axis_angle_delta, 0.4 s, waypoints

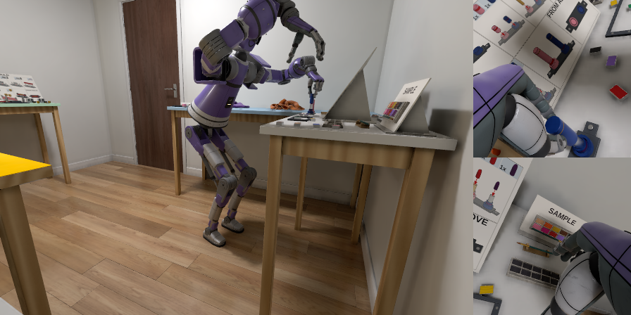R 562 -204 1076, 0 0 -100, 100 0 0, 96, tips 15 -12 123, 21 106 124, 4 106 125, -13 107 122. L 433 277 958, -2 -3 -100, -88 47 0, 9, tips 15 -29 124, 15 -60 126, 7 -45 62, -10 -43 55. Base. Camera 910 -1029 929, -60 76 -26, 78 62 2

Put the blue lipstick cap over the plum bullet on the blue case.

right position: -0.1 0.0 0.0; rotation: 0.32 -0.92 0.23 0.2
left position: 0.0 0.0 -1.6; rotation: 0.86 0.50 -0.08 0.5; gripper: 0.0; thumb: 0.0 -1.1 -0.3; index: 0.2 1.1 -0.4; middle: 0.0 0.0 0.0; ring: 0.0 0.0 0.0
base: -0.1 0.0 0.0
